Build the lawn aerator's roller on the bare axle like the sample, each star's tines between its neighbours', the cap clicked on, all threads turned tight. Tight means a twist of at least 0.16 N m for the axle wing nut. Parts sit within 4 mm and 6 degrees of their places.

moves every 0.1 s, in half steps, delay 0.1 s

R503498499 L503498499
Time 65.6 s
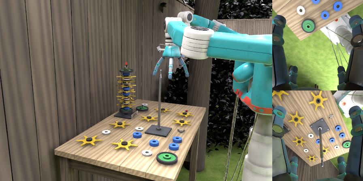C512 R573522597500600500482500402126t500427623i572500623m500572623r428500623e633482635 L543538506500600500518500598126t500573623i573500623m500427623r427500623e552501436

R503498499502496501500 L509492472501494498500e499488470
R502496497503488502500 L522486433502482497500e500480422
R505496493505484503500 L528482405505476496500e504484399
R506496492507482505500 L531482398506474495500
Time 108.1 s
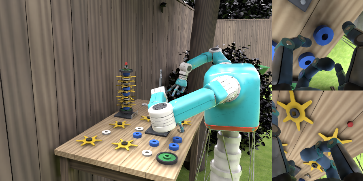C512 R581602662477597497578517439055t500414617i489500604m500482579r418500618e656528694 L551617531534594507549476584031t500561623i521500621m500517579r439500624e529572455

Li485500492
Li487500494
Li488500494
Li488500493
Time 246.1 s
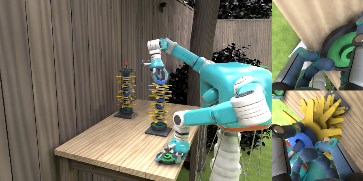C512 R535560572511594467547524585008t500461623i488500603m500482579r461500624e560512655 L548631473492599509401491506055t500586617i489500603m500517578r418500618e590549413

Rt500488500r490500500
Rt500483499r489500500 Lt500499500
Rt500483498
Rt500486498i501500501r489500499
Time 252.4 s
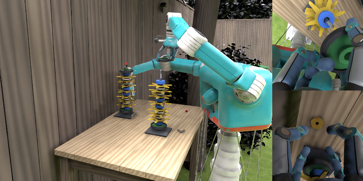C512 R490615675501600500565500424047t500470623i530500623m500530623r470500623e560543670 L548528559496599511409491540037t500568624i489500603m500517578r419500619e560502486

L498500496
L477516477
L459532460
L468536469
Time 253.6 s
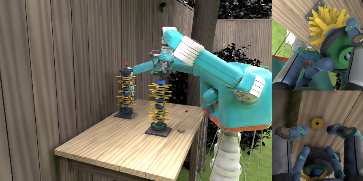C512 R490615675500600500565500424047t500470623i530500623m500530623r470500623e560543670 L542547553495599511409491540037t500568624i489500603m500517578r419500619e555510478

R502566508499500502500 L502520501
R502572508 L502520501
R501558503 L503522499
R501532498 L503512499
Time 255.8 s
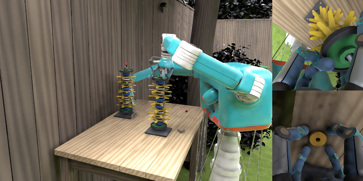C512 R490631677500600500565500424044t500471623i529500623m500529623r471500623e558553668 L542554553496599511409491540055t500586616i489500603m500517578r418500618e553514476

Rt500505500i495500500m500495500r504500500
Rt500505500i495500500m500495500r504500500 Lr503500501
Rt500505500i495500500m500495500r504500500 Lr499500499
Rt500505500i495500500m500495500r504500500 Lr496500497
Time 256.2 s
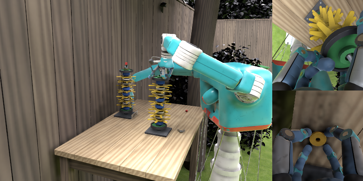C512 R490631677500600500565500424033t500477623i524500623m500523623r475500623e558553668 L542554553496599512409491540055t500586616i489500603m500517578r418500619e553514476

Rt500505500i495500500m500495500r504500500 Lr496500497
Rt500505500i495500500m500495500r504500500 Lr499500498
Rt500499500i494500500m500500499r504500500 Lr502500501
Rt500499499i500500499m500500499r505500500
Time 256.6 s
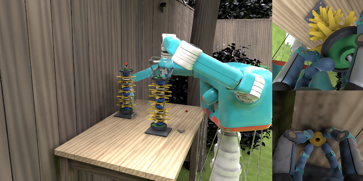C512 R490631677500600500565500424025t500481624i520500624m500520624r480500623e558553668 L542554553496599511409491540055t500586616i489500603m500517578r416500617e553514476

Rr505500500 Lr502500502
Rt500506498i492500496m500493497r506500497
Rt500508498i488500496m500490497r507500496
Lr502500501
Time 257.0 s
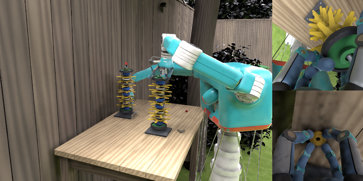C512 R490631676500600500565500424022t500482622i518500622m500518622r483500623e558553668 L542554553496599511409491540055t500586616i489500603m500517578r417500618e553514476

Rm500491497r507500497
Rt500505498i488500495m500490496r508500496
Ri487500494m500489495r510500495
Rt500506497i486500493m500488494r511500495
Rt500507496i485500492m500486493r512500494 Lr501500501
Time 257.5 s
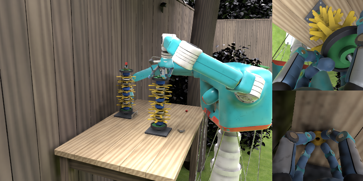C512 R490631676500600500565500424019t500485622i517500623m500517623r483500622e558553668 L542554553496599512409491540055t500586616i489500603m500517578r418500618e553514476

Rt500508496i483500492m500485493r513500494
R502498501t500509496i482500491m500484492r515500493 L502494497
R502488501t500510495i481500490m500483491r516500492 L508474481r502500501
R502476501t500511494i480500489m500481490r517500491 L517454461
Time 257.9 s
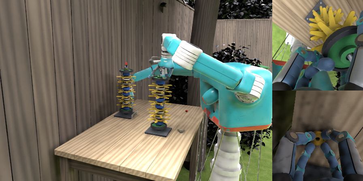C512 R490631677500600500565500424019t500485622i517500623m500517623r483500622e558553668 L542553552496599511409491540055t500586616i489500603m500517578r418500619e553514476

R502466501t500510495i481500490m500483491r516500492 L523454434500498500500
R503466499 L525468413500496500500
R501468498 L510488403502486501500r499500499
R501468498 L492502402502478501500
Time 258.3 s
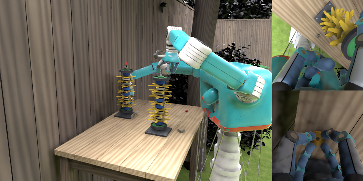C512 R490625677500600500565500424019t500485622i517500623m500517623r483500622e559549670 L546545537495599512408491537055t500586616i489500603m500517578r420500619e558511464

R502468501 L479512403503472502500
R500468500 L472516406503468502500
R501468498 L470516405503468502500r499500500
R502468501 L469516406503468502500
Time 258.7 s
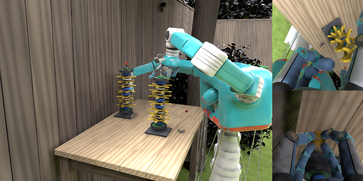C512 R490618676500600500565500424019t500485622i517500623m500517623r483500622e559545670 L541549515491599513402489516055t500586616i489500603m500517578r419500618e565515444

R502468501 L469518406503468502500
R502468501 L469518406502468504500e552516441
R503468499 L471518408502468504500e552514448
R503468499 L471518408502466504500e549514456
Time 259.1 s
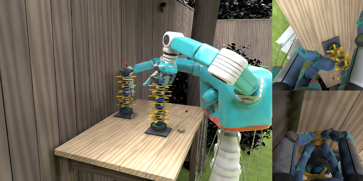C512 R490612677500600500565500424019t500485622i517500623m500517623r483500622e560542671 L533553494485598513401486491055t500586616i489500603m500517578r418500618e576520429

R502468501e501480496 L468518405502466504500e546516461
R500468500 L469518406501468503500e541514468
R501468498 L471516408499468504500e541510472
R502470501 L472516413501470506500
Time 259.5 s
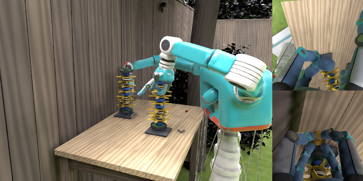C512 R489605676500600500565500424019t500485622i517500623m500517623r483500622e561538671 L526558473480597510407484466055t500586616i489500603m500517578r418500619e586523421

R502482501 L483508447501482503500
R501492498 L495502482
hold
L503496502
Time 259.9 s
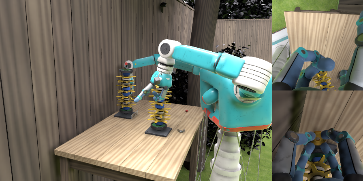C512 R490603677500600500565500424019t500485622i517500623m500517623r483500622e561536671 L522560464478597508412483456055t500586616i489500603m500517578r418500619e591524418

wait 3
L502496501
hold
hold
L502498501
hold
R502492501 L502494501
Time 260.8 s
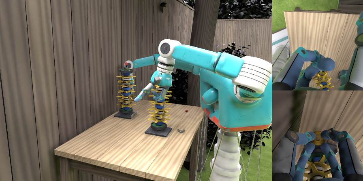C512 R490603677500600500565500424019t500485622i517500623m500517623r483500622e561536671 L522560464477597508412483456055t500586616i489500603m500517578r418500619e591524418

R502482501e502494501 L503484499e498496499
R502470501e503486502 L504470501e498488499
R503458499e503476499 L504460501501498503500e498480499
R503450499e502470497 L503452499e496476499
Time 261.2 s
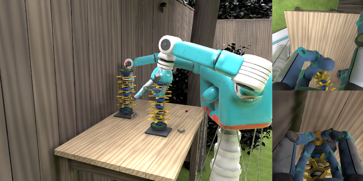C512 R490598677500600500565500424019t500485622i517500623m500517623r483500622e561534671 L523555464477597508412483456055t500586616i489500603m500517578r418500619e590523418

R500444500e502462497 L503446499500500500500e493468503
R502450501e501462496 L503448499e495464504
R502456501e501464496 L500454500e498464503
R501458498e501468496 L500458500e496468502
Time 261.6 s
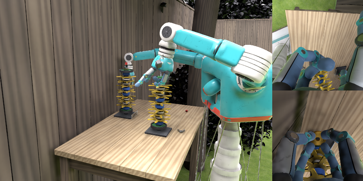C512 R490587677500600500565500424019t500485622i517500623m500517623r483500622e562526670 L523544464477597508412482455055t500586616i489500603m500517578r418500619e589516418

R501458498e501466496 L503458499e497468501
R502454501e501462496 L503454499e499464502
R502458501e501464496 L502458501e499464502
R502456501e501464496 L502458501e499464502
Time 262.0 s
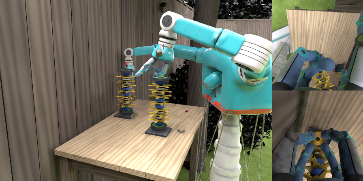C512 R490578677500600500565500424019t500485622i517500623m500517623r483500622e562519669 L523535464477597508412482455055t500586616i489500603m500517578r418500619e589509418

R500458500e501466498 L501458498e499466502
R501456498e499464497 L503456499e497466501
R503454499e499462497 L502454501e496464502
R502454501e499462497 L502456501e496464502
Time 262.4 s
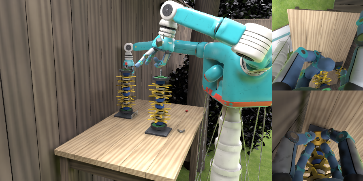C512 R490569677500600500565500424019t500485622i517500623m500517623r483500622e562511668 L522526464477597508412482455055t500586616i489500603m500517578r418500619e589501419

R500462500e499466497 L502464501e497468501
R501474498e499476497 L503474499e498476499
L501486498e497492501
hold
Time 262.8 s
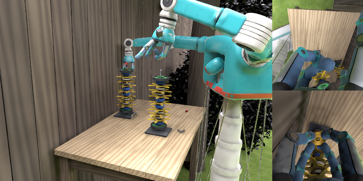C512 R490562676500600500565500424019t500485622i517500623m500517623r483500622e561503667 L522519464477597508412482455055t500586616i489500603m500517578r418500619e588494419

R502496501
L502494501500500500500
L504494501
hold
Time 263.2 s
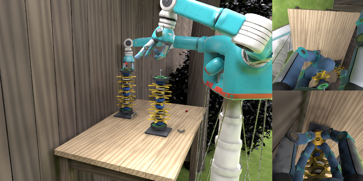C512 R490562677500600500565500424019t500485622i517500623m500517623r483500622e561504667 L522520464477597508412483455055t500586616i489500603m500517578r418500619e588494419

B500500493
B500500478
R503496502 L502496501 B500500459
R507496505 L502496504 B499499448
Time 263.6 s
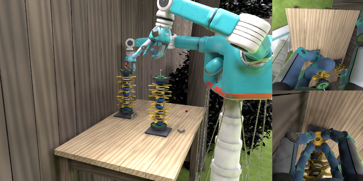C512 R495562682500600500562500421019t500485622i517500623m500517623r483500622e564503669 L519519469477597509410483459055t500586616i489500603m500517578r418500619e584494420

R502498504 B499497448
B500495456
B500493471
R499498497
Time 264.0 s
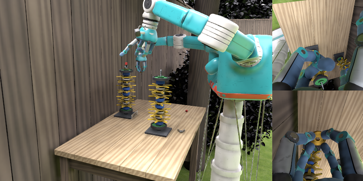C512 R515562700500600500549500413019t500485622i517500623m500517623r483500622e583503677 L508519485479597512405483473055t500586616i489500603m500517578r418500619e565494428

R499496494 L503496495
R502494497
hold
hold
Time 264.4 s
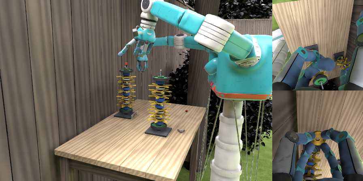C512 R516562701500600500549500413019t500485622i517500623m500517623r483500622e584504678 L507519486479597512405483473055t500586616i489500603m500517578r418500619e562494429

R498486464 L532490531497494493500t500485506i526500517m500482528r522500504 B500500500
R496474427 L566482562493490488500t500481507i574500521m500434547r516500505
R498470418 L577484575492492490500i567500518m500424542
R499472417 L580488574496494492500t500491502i557500505m500432521e477476533
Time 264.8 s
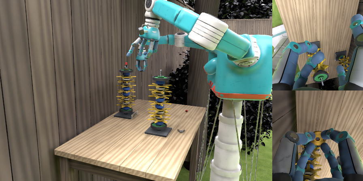C512 R514560691500600500549500413019t500485622i517500623m500517623r483500622e585501679 L515518495484598508406487470067t500571622i525500625m500491615r433500623e559493432

R497468416 L582492575499496494500m500458500e482468534
R494472416 L579496576499496494500e477470540
R494472416 L577498575m500491498e470482547
R496472417 L579496576499498497500i502500499e467484555
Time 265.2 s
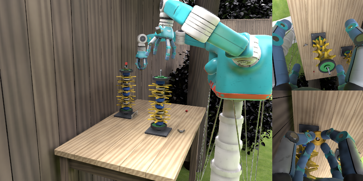C512 R513554672500600500549500413019t500485622i517500623m500517623r483500622e586496678 L533517511488599505406490467116t500566624i565500624m500436624r434500623e554487440

R496472417 L579496576499498497500e468480565
R497472416 L579496576501498496500
R500472418 L577500575501496496500
R503472417 L577506575498496496500
